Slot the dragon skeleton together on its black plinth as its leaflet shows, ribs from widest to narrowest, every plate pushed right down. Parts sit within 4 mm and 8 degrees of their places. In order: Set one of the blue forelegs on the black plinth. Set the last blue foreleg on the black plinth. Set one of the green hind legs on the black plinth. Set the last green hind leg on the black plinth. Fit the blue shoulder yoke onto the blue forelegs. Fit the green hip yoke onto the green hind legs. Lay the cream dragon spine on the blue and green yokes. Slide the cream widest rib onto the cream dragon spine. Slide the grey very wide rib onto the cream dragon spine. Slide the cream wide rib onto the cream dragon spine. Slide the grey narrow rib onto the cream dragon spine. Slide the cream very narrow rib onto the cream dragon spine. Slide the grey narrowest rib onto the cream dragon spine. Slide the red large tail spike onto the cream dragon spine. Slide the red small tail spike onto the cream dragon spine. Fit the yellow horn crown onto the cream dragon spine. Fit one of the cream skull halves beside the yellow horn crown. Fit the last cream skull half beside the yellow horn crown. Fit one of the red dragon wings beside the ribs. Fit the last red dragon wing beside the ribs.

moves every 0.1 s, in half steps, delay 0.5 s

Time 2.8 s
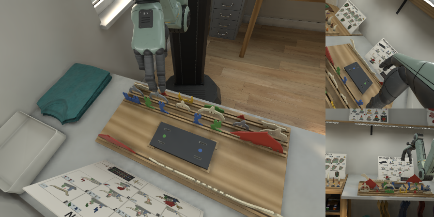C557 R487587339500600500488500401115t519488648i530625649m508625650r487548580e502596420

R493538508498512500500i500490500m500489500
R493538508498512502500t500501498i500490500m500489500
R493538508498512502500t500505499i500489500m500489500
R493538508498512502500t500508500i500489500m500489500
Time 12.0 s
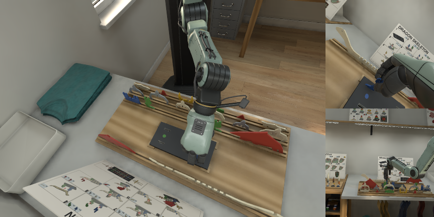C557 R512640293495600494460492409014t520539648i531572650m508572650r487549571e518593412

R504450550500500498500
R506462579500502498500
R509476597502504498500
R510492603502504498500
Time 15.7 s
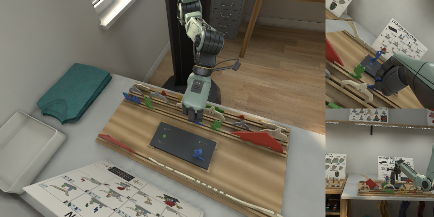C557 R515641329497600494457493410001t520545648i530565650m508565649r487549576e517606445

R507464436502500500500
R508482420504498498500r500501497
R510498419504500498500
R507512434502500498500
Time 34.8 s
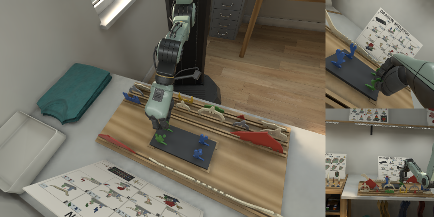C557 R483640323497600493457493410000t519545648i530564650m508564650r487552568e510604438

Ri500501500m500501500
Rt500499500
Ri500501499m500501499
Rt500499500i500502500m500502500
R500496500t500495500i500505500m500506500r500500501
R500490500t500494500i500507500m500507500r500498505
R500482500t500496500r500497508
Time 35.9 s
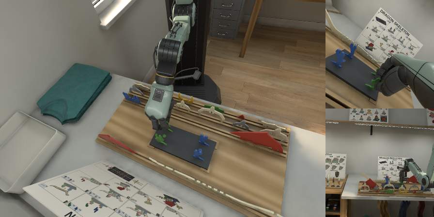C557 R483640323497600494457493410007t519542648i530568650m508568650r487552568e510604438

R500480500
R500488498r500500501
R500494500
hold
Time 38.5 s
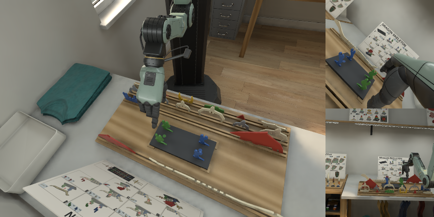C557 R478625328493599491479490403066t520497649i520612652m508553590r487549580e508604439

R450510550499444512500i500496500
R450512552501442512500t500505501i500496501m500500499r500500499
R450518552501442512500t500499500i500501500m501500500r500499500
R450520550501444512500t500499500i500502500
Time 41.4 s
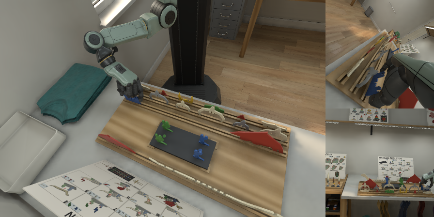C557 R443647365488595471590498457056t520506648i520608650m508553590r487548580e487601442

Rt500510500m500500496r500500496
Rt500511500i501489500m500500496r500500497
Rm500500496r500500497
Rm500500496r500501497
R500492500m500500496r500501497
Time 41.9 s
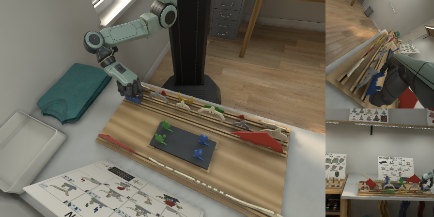C557 R443647364488595471590498457052t520509649i520607650m508552587r487548577e487601442

R500480500502502500500
R502464498m500500496r500501497
R506452494500502500500
R521442482500508500500
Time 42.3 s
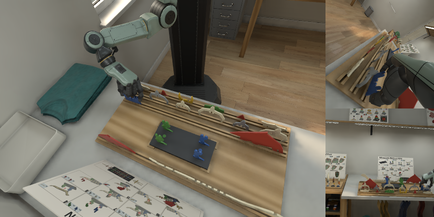C557 R443647364488595471590498457051t519509649i520606650m508552582r487548573e487601442

R539436467500516500500m500502499r500501498
R554440452500524500500
R564450443500532500500
R571458437500540500500
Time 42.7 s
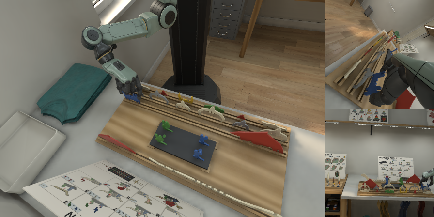C557 R443641364488595472590499455051t519509649i520606650m508552578r487550570e487601441

R573464435498546500500
R575470435498552500500
R575472433498554500500
R573476433498554502500
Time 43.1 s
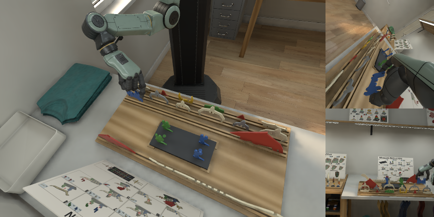C557 R452628356483595475582499443052t519509649i520606650m508554576r487551567e490601440

R571482433498556502500
R571484433498556502500
R573486433498554502500
R573490431498554502500
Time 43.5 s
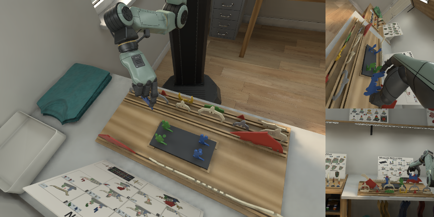C557 R468620342475595483556500417052t519509649i520606650m508554576r487551567e500603440

R576494429498554502500
R576496429498550502500
R576498429500544502500
R571504433500536500500
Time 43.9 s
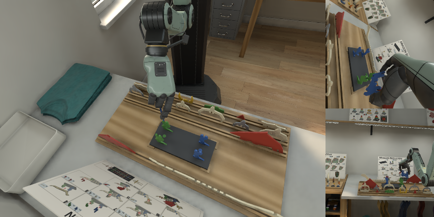C557 R484616328470595495516500401052t519509649i520606650m508554576r487551567e507603434

R567510439498526500500
R552520454498518500500
R536528469500512500500
R519528483500506500500
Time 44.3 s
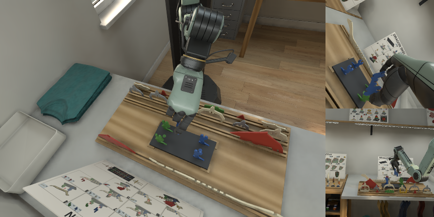C557 R500615313469595507476499403052t519509649i520606650m508554576r487551567e516597419

R504520494
R500512498
hold
hold
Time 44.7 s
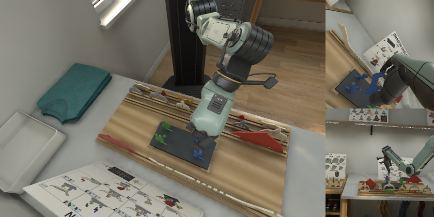C557 R514618301471595513458500409052t519509649i520606650m508554576r487551567e525588405

hold
R500504502498500500500
R500508502
R500510502
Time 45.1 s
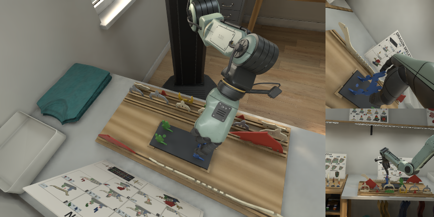C557 R515622300471595513457499410052t519509649i520606650m508554576r487551567e526587403

R500510500t502511500r500501500
R500510500
R500510500
R500510500
R500510500
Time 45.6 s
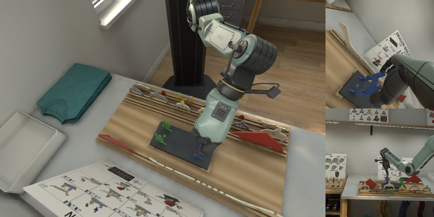C557 R515623300471595512457499410052t519509649i520606650m508554576r487551567e526588404

R500510500
R500510500
R500508500
R500508502
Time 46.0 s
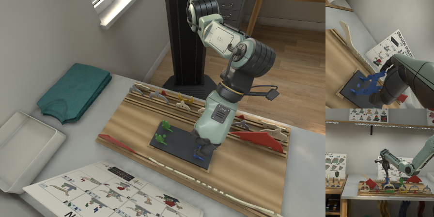C557 R515625300471595512457499410052t521509649i520606650m508554576r487552567e526588405

R500510502t499511500
R500510500
R500510498
R500510500
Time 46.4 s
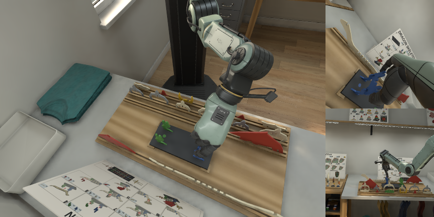C557 R515627300471595512457499410052t521509649i520606650m508554576r487552567e526588405

R500508500
R500508500
R500506500
hold
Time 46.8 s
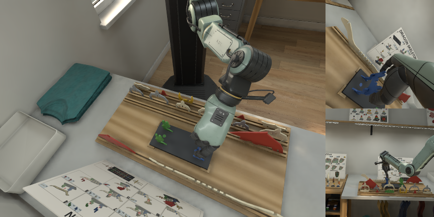C557 R515629300471595512457499410052t520509649i520606650m508554576r487552567e526589406

hold
R500502500t501507500i500493501
Rt500501500i500499500
R500502502t500499500i500501500
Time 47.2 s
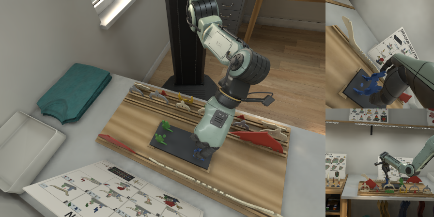C557 R515631300471595512457499410052t519509649i520606650m508554576r487552567e526589406

hold
Rt500499500i500501500
Rt500499500
Rt500496500i500504500
Rt500492500i500506500m500499505r500498505
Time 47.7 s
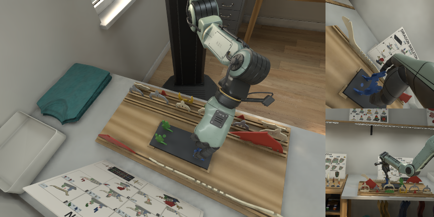C557 R515631300471595512457499410053t519508649i519607650m508554576r487552567e526589406

Ri500505500m500498509r500497508
Rt501496500i500501500m500498509r500498509
R500496500m500500507r500499507
R500488500m500500505
R500480500r500499503
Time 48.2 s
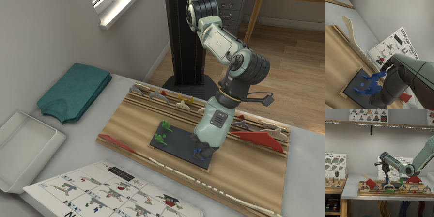C557 R515632300471595512457499410058t519505649i519611650m508554576r487552567e526589406

R500466500
R500456502500498500500r500500501
R505450512500492500500
R510452525500484500500
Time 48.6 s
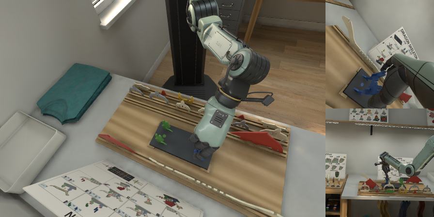C557 R515631300471595512457499410064t519500649i519613650m508552587r487549578e526589406

R517466541500472498500
R522484554502462498500
R524500560502452496500
R526510560502446496500
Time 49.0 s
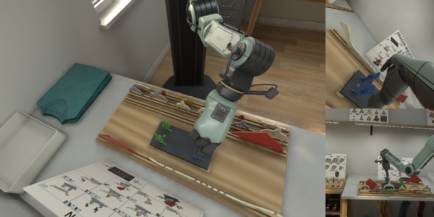C557 R515623301471595512458498409064t520500649i519613650m508552589r487548580e526588405

R524518560502442496500
R522524558504440496500
R522528556504440496500
R520530554502442494500
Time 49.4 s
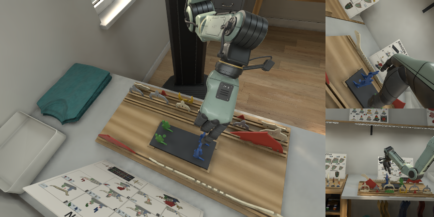C557 R520617310470595504481498402064t520500649i519613650m508552589r487548580e524594414

R520534552502442494500
R518536552502442494500
R516540549502442494500
R516542547502444496500
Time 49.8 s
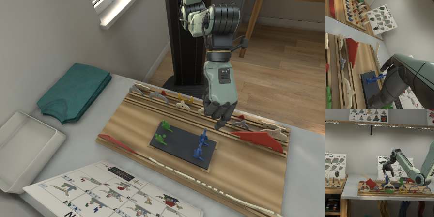C557 R525620322473596493526500403064t520500649i519613650m508552589r487548580e520601430

R517546543502450496500
R515550539502460496500
R512550531504472496500
R508548523502482498500
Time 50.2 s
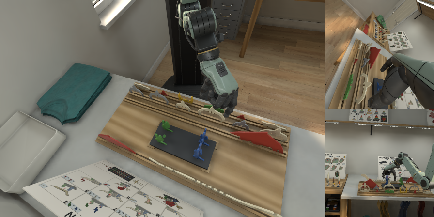C557 R530627333481597483565499424064t520500649i519613650m508552589r487548580e516605441

R503538512502490498500
R500524504
R500510498500500500500
hold
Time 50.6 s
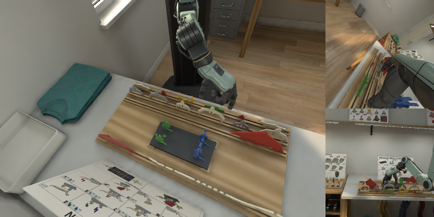C557 R534638342490597479587498451064t520500649i519613650m508552589r487548580e515606447

hold
hold
R498506502
R498514502
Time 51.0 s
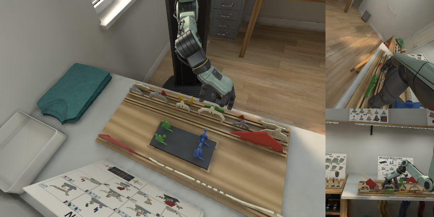C557 R534645345492597479590498457064t520500649i519613650m508552589r487548580e515606449

R500522500500502500500
R500524500
R500524500
R500522500t500501500i500498500
R500516500t500504500i500495500
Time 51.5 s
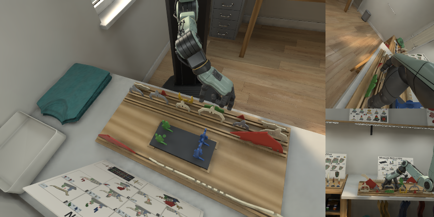C557 R534646345492597479590498457064t520500649i519613650m508552589r487548580e515606449

R500510502i500495500
Rt500504500i500495500
Rt500504500i500495500
Rt500504500i500495500
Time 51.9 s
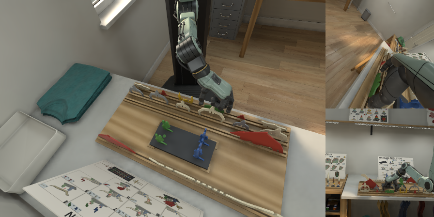C557 R534651345491597479590498456064t520500649i519613650m508552589r487548580e515606450

Rt500504500i500495500
Rt500502500i501497500
Rt500506500i501493500m500500498r500500498
Rt500510500i501490500m500500496r500500496
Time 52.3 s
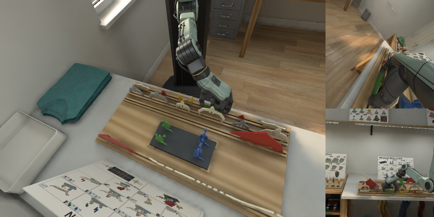C557 R534653345492597479590498456057t520504649i519607650m508552589r487548580e515606451

hold
Rt500512500i500488500m500500496r500500496
Rm500500496r500500497
R500498500m500500496r500500497
R500490500m500500496r500501497
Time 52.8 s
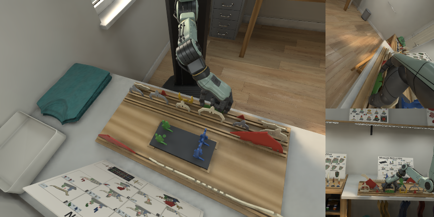C557 R534653345491597479590498456054t520505649i520604650m508552589r487548579e515606451

R500480500
R500466500m500500496r500501497
R498454500
R496440498500506500500m500501497r500501497
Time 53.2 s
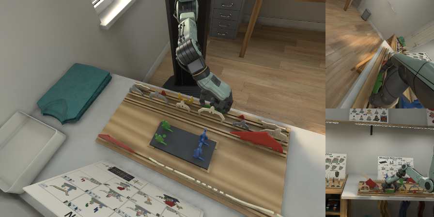C557 R534653345491597479590498456053t520506649i519604650m508552583r487549574e515606451

R492430493500516500500
R485424489502528500500
R475424484502538500500m500501499r500501499
R462428477500548500500
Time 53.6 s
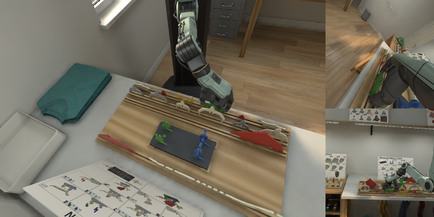C557 R534648345492597479590498456053t520506649i519604650m508552579r487550571e515606450

R452438472500554500500
R442450468500558500500
R435462463500560500500
R431474461500558500500
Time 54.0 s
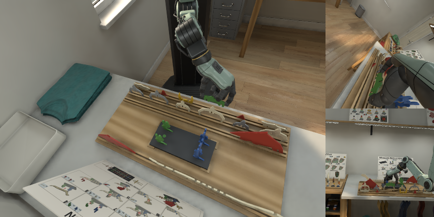C557 R532633344489597480584498445053t520506649i519604650m508553576r487550568e515606448

R427484458500558502500
R425492458500558502500
R425500458500558502500
R425510458500558502500
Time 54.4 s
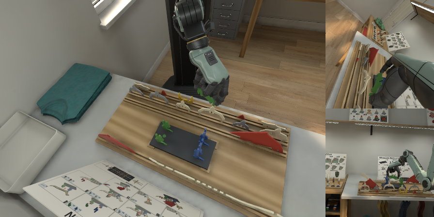C557 R522619338483598486555498417053t520506649i519604650m508554575r487551568e514605443

R427516458500558502500
R429524461500550502500
R432532465500542504500
R446538472500530504500
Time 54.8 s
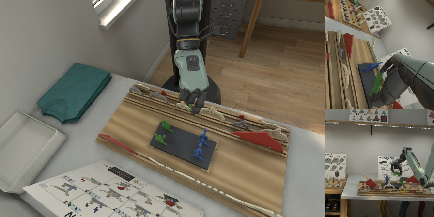C557 R506615329480598495514498401053t520506649i519604650m508554575r487551568e513603435

R465540481500518502500
R483534491500508502500
R494524498
R500512500
